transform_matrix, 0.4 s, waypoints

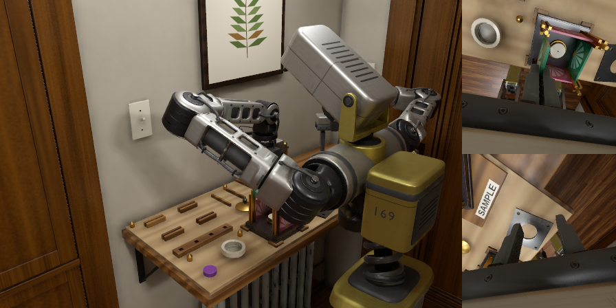R 319 -340 183, 0 0 -100, -71 -70 0, 48. L 313 26 186, 1 0 -100, -4 -100 0, 3. Base. Camera -369 841 702, 66 -66 -37, -71 -70 -2
right matrix: 0.702 -0.712 0.002 0.319 -0.712 -0.702 -0.003 -0.340 0.004 0.000 -1.000 0.183; gripper: 0.048
left matrix: 0.999 -0.045 0.006 0.313 -0.045 -0.999 -0.001 0.026 0.006 0.001 -1.000 0.186; gripper: 0.003
base: 0.000 0.000 0.000

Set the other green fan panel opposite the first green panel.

left matrix: 0.999 -0.045 0.006 0.313 -0.045 -0.999 -0.001 0.026 0.006 0.001 -1.000 0.147; gripper: 0.000
